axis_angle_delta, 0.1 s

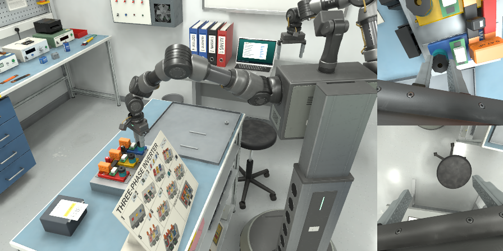R 457 -3 348, 0 0 -100, 0 100 0, 110. L 80 783 107, -1 0 -100, 77 64 -1, 26. Base. Camera -1037 593 928, 83 -3 -55, -5 -100 -3

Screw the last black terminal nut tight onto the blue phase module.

right position: 0.0 0.0 0.0; rotation: 0.74 0.53 -0.41 0.1
left position: 0.0 -0.1 0.1; rotation: 0.00 0.00 -1.00 29.5; gripper: 0.0
base: 0.0 0.0 0.0
